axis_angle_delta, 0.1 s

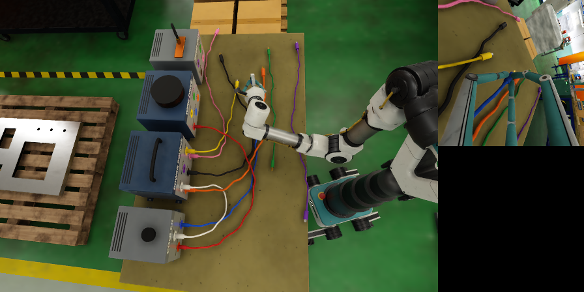R 331 -612 76, -20 -82 -53, -91 -5 42, 9, tips 0 -12 198, 6 3 197, -11 8 199. Base. Camera 541 16 1089, 2 -34 -94, -96 27 -12

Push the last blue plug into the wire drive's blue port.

position: 0.6 0.3 -0.1; rotation: 0.03 0.03 1.00 2.3; gripper: 0.0; thumb: 0.0 0.8 -0.2; index: -0.7 -0.3 -0.3; middle: 1.0 -0.9 -0.5
base: 0.0 0.0 0.0
